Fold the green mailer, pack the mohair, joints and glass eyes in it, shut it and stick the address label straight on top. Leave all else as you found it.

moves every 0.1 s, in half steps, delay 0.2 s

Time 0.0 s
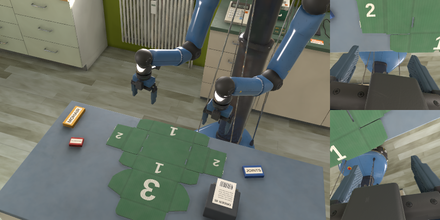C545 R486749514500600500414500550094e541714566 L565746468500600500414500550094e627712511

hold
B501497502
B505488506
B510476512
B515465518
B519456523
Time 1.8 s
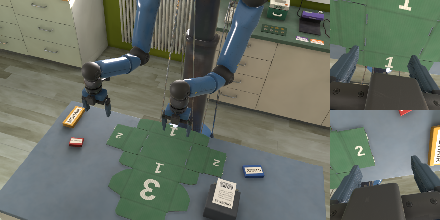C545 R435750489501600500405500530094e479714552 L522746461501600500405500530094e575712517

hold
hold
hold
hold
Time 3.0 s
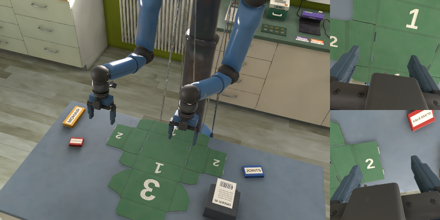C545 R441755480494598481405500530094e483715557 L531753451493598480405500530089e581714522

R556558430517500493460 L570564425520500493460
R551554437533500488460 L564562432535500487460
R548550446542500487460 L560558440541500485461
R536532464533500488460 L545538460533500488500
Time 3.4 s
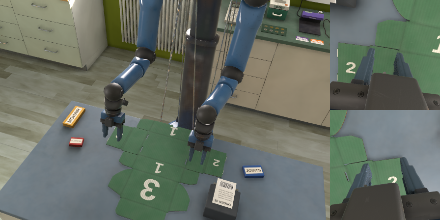C545 R453765466493597478405500530056e485715553 L544764437492597478405499530039e585714520

R518510487514500495473 L524512485
R505498504502500499500 L507498503502500499500
hold
hold
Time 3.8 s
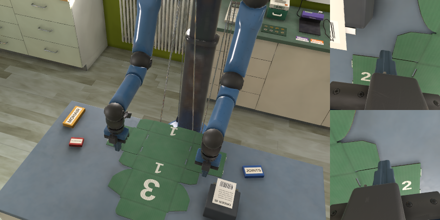C545 R460773457499600501405499531000e482709535 L554774427500600501405500530000e581708503

hold
R499502496
R498502494 L498502497
L499500498
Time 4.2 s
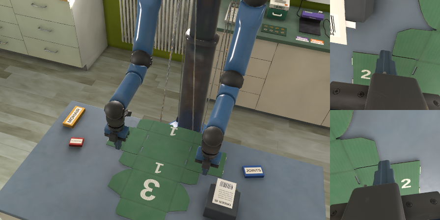C545 R460773459500600500405500531000e482709535 L554773428500600500405500530000e581708503

hold
hold
L498500501
R500504500 L497504500
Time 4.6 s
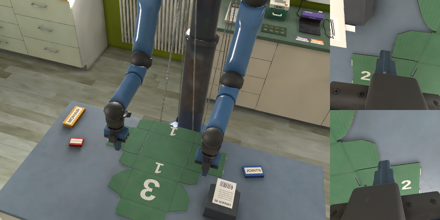C545 R459773458500600500405500530000e481708534 L553773428500600500405500530000e581708503

R498528501 L497528502
R498554501 L495552506
R500554503 L495554506
R501540502 L497538502
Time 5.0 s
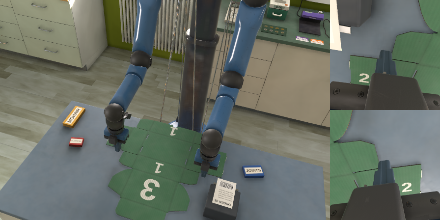C545 R459777458500600500405500530000e481708534 L553777428500600500405500530000e581708502

R501520502 L498520501
hold
R500502500
hold
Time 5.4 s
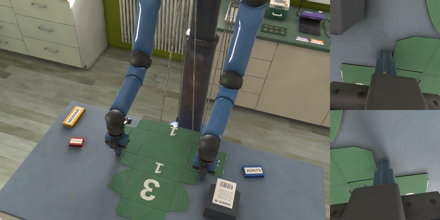C545 R459784458500600500405500530000e481708533 L552784429500600500405500530000e580708501

hold
R500506500 L500506500
R500510500 L500510500
R500512500 L500512500
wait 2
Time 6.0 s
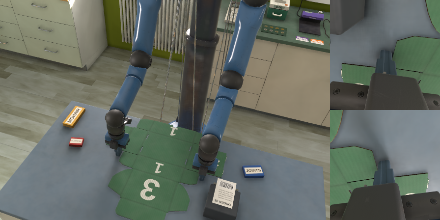C545 R459784458500600500405500530000e481707533 L552784429500600500405500530000e580707501

R508508494 L491508501
R514502492 L484502502
R516492491499498498500 L483492500
R508482494 L490482500
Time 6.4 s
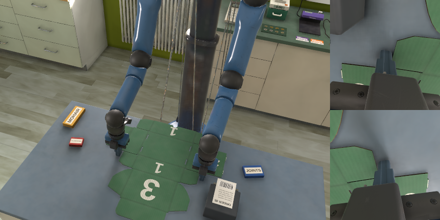C545 R459784458499600500405499531000e481707532 L552784429500600500405500530000e580707501

R511470495 L490470503
R515464497 L485464506
R519464496 L481462508
R519470496 L483470507
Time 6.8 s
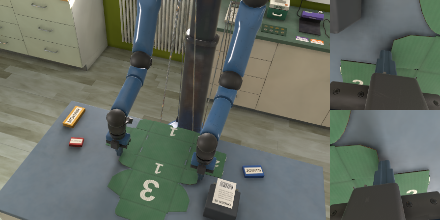C545 R461781457499600500405499530000e482708533 L550781429501600500405501530000e579708502

R500490500 L501490502502500503500
R479514505 L520514493
R479540505 L520538493
R494552502 L506552498
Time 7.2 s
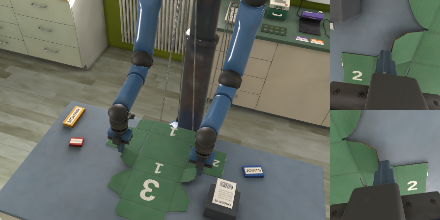C545 R463775457499600500405499530000e482708534 L549775429500600500405500530000e579708503

R504536499 L498538501
R509506499 L494508502
R510480497 L490478503
R513464498 L486462505
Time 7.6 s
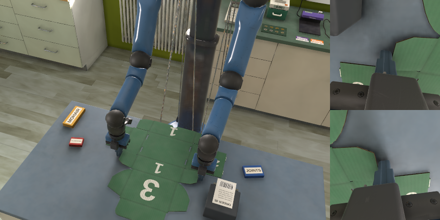C545 R460784457500600500405500530000e481707532 L551784429500600501405500530000e580707501

R519460496 L480460507
R523466494 L477466509
R526472491 L474472509
R530476491 L470478509
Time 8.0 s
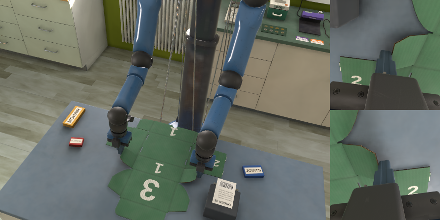C545 R463778456500600500405500530000e482708533 L548778429500600500405500530000e579708502

R542490487 L456490514
R554506483 L444504518
R558512481 L440510519
R558512481 L441512518
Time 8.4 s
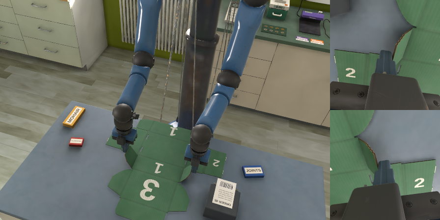C545 R470773454500600500405500530000e485708533 L542773432500600500405500530000e577707503

R553522484 L448522517
R549536487 L454534515
R533536488 L469534508
R520532493 L479534505
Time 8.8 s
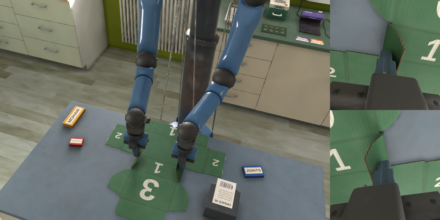C545 R480775451500600500405500530000e488707529 L530775435500600500405500530000e571706502

R509520496 L491522504
R503508500 L497508502
hold
R501500502 L498498501
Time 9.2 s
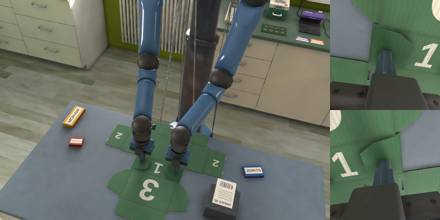C545 R487782449500600500405500530000e490705527 L524782437500600500405500530000e568704501

R503472500 L498470501
R502440499 L498438501
R497418502 L503418500
R492416513 L515418507
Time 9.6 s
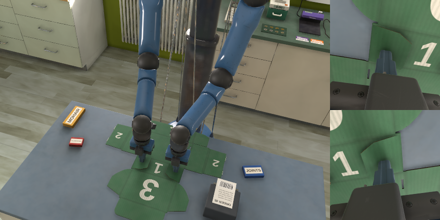C545 R487780449500600500405500530000e490706528 L524780437500600500405500530000e569705501

R483438552 L543438533
R475464592 L573462561
R471480614 L590480578
R472488619 L591488582
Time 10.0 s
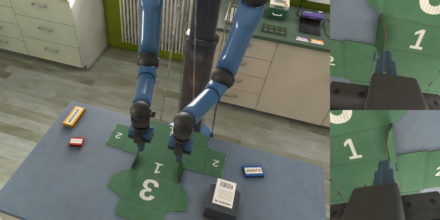C545 R485764453500600499405500530000e490709533 L528764439499600500405499530000e573708506

R473502620 L591502582
R472516619 L592516580
R472526616 L590524578
R476532611 L585532577
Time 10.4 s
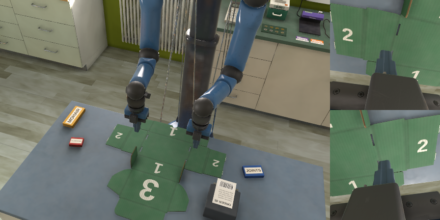C545 R480761475500600499405501530000e490716557 L545761454499600500405499530000e587715525

R484554595 L569554569
R492570575 L548570557
R496550540 L525550531
R498518511 L509518509
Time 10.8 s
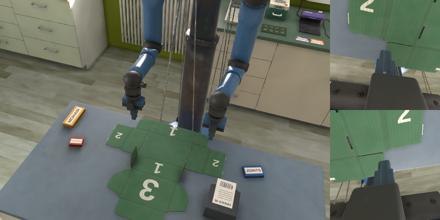C545 R475767499500600499405501530000e494716579 L563767471499600500405499530000e598717545

hold
hold
hold
hold
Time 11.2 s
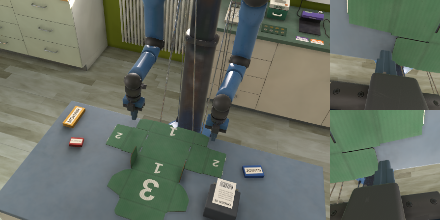C545 R474776507500600500405500530000e495716584 L568776477500600500405499530000e600716550

R502498503 L500498503
R502496503 L501496504
hold
hold
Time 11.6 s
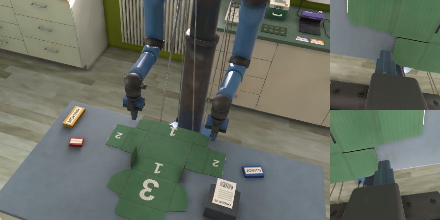C545 R474776507500600500405500530000e495716584 L568775477500600500405500530000e600716550

hold
R500530500 L498530497
R500556497500502500500 L494556495499502498500
R502548496 L494548495
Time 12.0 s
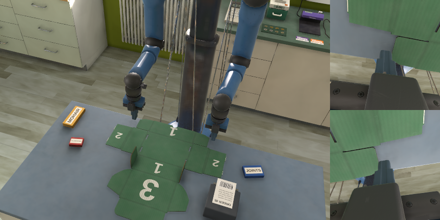C545 R474775507500600500405500530000e495716584 L568775477500600500405500530000e600716551

R503524498 L494524499
R508508497500500500500 L491508504
R515500497 L486500505
R514492495 L488492504
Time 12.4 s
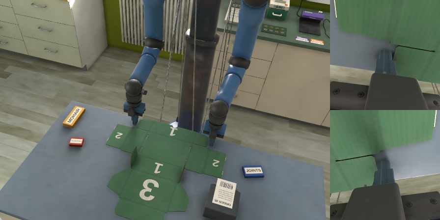C545 R474784507500600500405500531000e495716583 L567784477501600500405501531000e599716549

R508482497 L493482500
R509472496 L490470503
R514466495 L486464505
R518464494 L482464506
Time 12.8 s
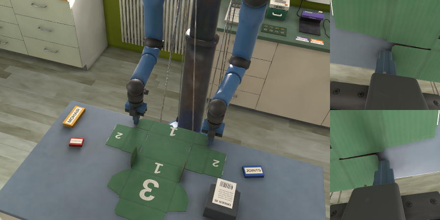C545 R476783506499600500405499531000e495716583 L566783477501600500405501531000e600716549

R518468494 L482470506
R498488501 L502490499
R477512506 L521512492
R479538505 L520538493
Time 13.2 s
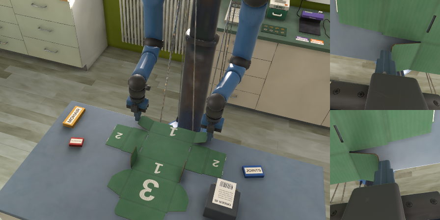C545 R478776505499600500405499531000e494716583 L564776478502600499405502531000e600716549

R494554502 L506552498
R504536499 L497536502
R508506497 L492508503
R510480497 L491480504
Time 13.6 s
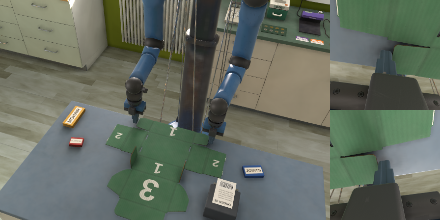C545 R475783506500600500405500531000e495716583 L566782477501600500405500531000e599716549

R514464495 L486462505
R518460494 L482460506
R523464494 L479466508
R526470491 L474472509
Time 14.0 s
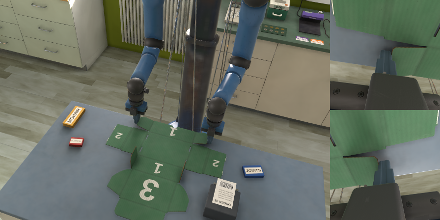C545 R477780506500600500405500531000e495716583 L564780477501600500405501531000e600716549

R530476491 L470476509
R542490487 L456490514501500502500
R556506482 L444506518
R559512480 L441512518
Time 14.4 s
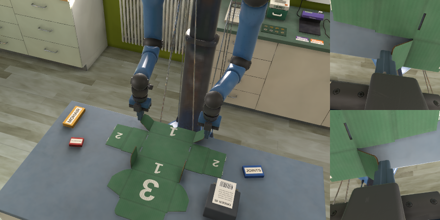C545 R482773504500600500405500531000e494716583 L560773479501600499405501531000e600716548

R556512479 L443510516
R550522484 L448522517
R547534483 L452536515
R532538487 L466538507
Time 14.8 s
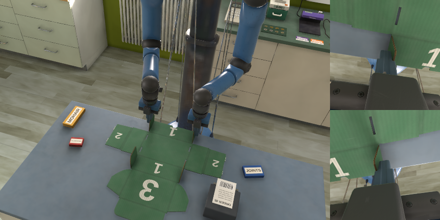C545 R494774500499600500405499531000e492716580 L548774483501600499405501530000e599716544

R520532490 L479532505
R510520497 L491520504
R504508502 L497508502
R501504502
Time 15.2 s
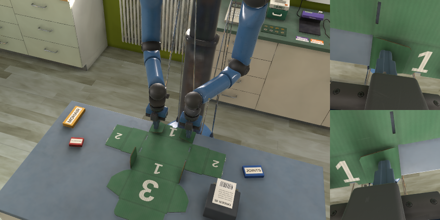C545 R501782497500600500405500531000e491717577 L540782485501600500405501531000e597717541

R501500502 L498498501
R501472502 L498472501
R501438502 L498438501
R498418501 L503418500
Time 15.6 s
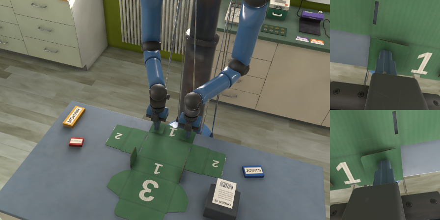C545 R502782497500600500405500531000e491717576 L540782485500600500405500531000e597717541

R495420503 L507420500
R495450503 L506450498
hold
R499498498
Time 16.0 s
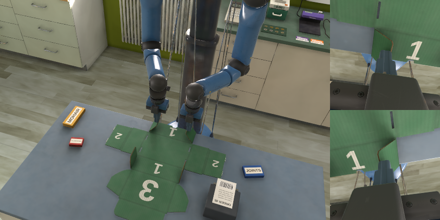C545 R502767498500600500405500531000e491717577 L540767485500600500405500531000e597717541

R499500498 L500500500
hold
hold
hold
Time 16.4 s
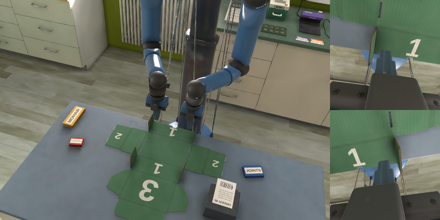C545 R501765498500600500405500531000e491717576 L540765485500600500405500531000e597717541

R500502500
hold
hold
hold
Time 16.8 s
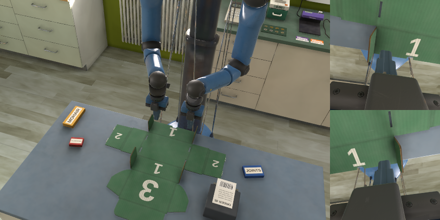C545 R501765498500600500405500531000e491717576 L540765485500600500405500531000e597717541

R458488469482500506500 L468508476500526500540
R414478439467500512500 L437516449500554500540
R392486442470500509500 L424518439500564500540
R384498458482500506500 L424520442500564500540
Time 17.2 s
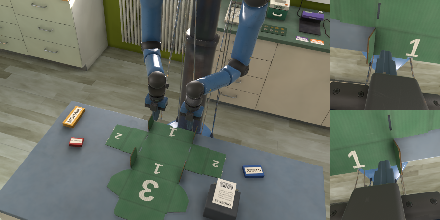C545 R498764495499600495405500531000e491717577 L538766483500600500407500538000e594717539

R381510475 L425524443500564500540
R385518487503500500500 L432532446500560500540
R386526496509500499500 L453554462498542501540
R389534503515500497500 L475572479498524501535
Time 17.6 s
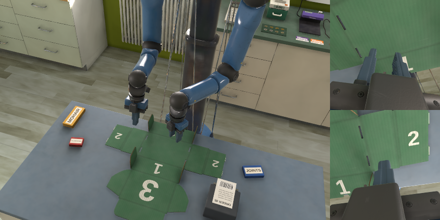C545 R474763486495598480405501531000e493717575 L521771470501600500436500577040e579714525

R394548514524500495500 L491566491
R407556522529500492500 L499548498
R444538515521500495500 L501526502
R479514505 L501528502500500500500
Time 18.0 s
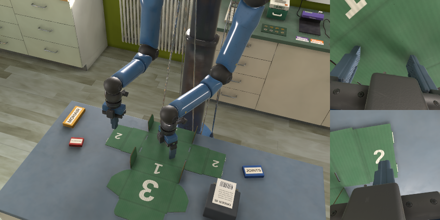C545 R450771486498600491405501530000e487716562 L514784464501600500454500589090e572711518

hold
hold
hold
hold
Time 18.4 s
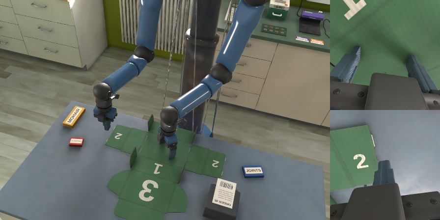C545 R443776489500600500405500530000e483715557 L514784464500600500454500589090e571711517

R497502492
R496504491
R494504492
hold
hold
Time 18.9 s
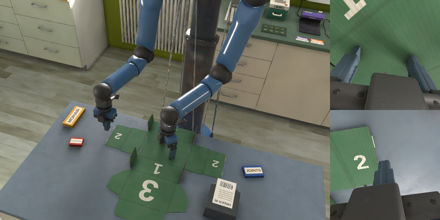C545 R443776488500600500405500530000e483715556 L514784464500600500454500589090e571711517

R498528494
R500550493500502500500
R501544494
R504528495
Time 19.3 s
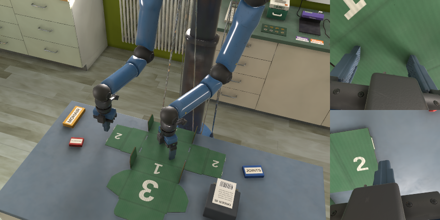C545 R443778488500600500405500530000e483715556 L514784464500600500454500589090e571711517

R510514493
R513504491
R511502492
R505498494
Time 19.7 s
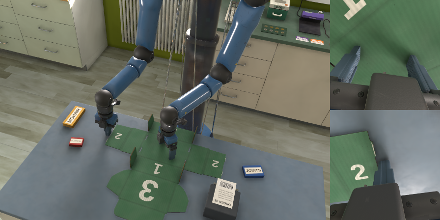C545 R444784487500600500405500531000e483715556 L514784464500600500454500589090e571711517

R505488494
R507478493
R513468491
R519462489
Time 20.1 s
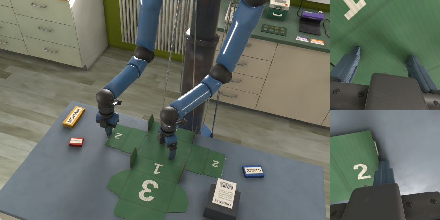C545 R445783487499600500405499531000e483715556 L514784464500600500454500589090e571711517

R525460487
R533464484
R543470481
R542478480
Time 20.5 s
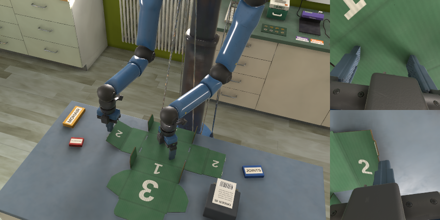C545 R447774486498600500405498531000e484715557 L514784464500600500454500589090e571711517

R504490492
R467496512498500497500
R482482537484500502500
R526468557473500507500
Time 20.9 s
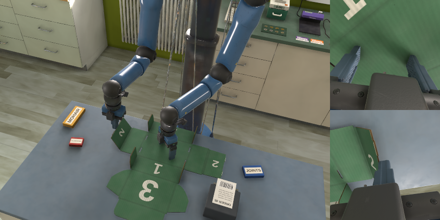C545 R453768485499600500405499531000e485715556 L514784464500600500454500589090e571711517

R567472566479500505500
R587482560490500503500
R593492554
R593496554498500501500
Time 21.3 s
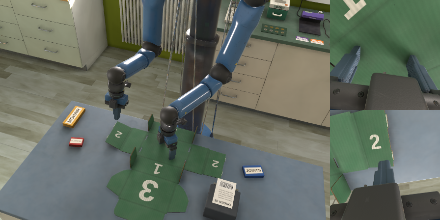C545 R455763494496599488405500531000e493717574 L514784464500600500454500589090e571711517

R596498552502500499500
R601502545505500497500
R606512535511500495500
R602518525517498493500
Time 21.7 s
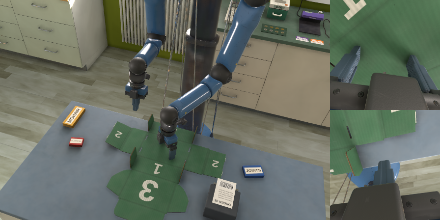C545 R478761509495599485405500531000e497714595 L514784464500600500454500589090e571711517

R563514512
R520504500505500497500
R500502497
hold
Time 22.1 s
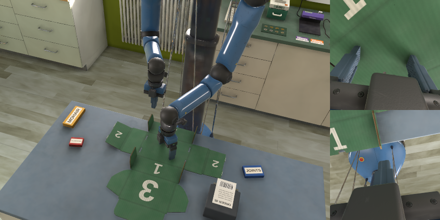C545 R498763515497600492405500531000e488713598 L514784464500600500454500589090e571711517

R497508495
R499540491
R499570488
R494560482
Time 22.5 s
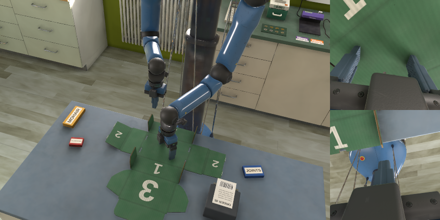C545 R498763515498600493405500531000e488713598 L514784464500600500454500589090e571711517

R490530475
R489494471498500501500
R489470468496500501500
R486460456494500502500
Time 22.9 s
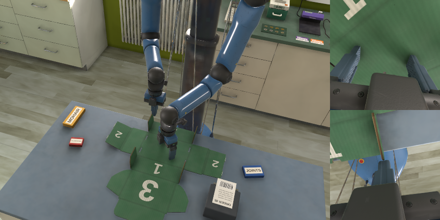C545 R498774512498600493405500531000e489714595 L514784464500600500454500589090e571711517

R480462445494500502500 L502528503
R478468435494500502500
R475476427494500502500
R474490423494500502500
